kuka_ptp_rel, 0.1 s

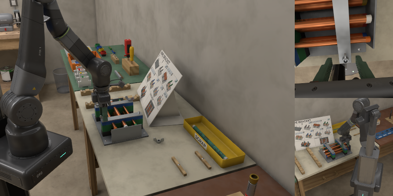R joints -68 24 118 -1 37 22, 239 266 110, 1 0 -100, 73 -69 1, 52. Torso joints 517. Base. Camera 851 -603 724, -37 81 -45, 91 42 2

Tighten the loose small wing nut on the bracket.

PTP_REL {A1 -1.34, A2 -0.58, A3 1.04, A4 -0.01, A5 -0.46, A6 1.35}
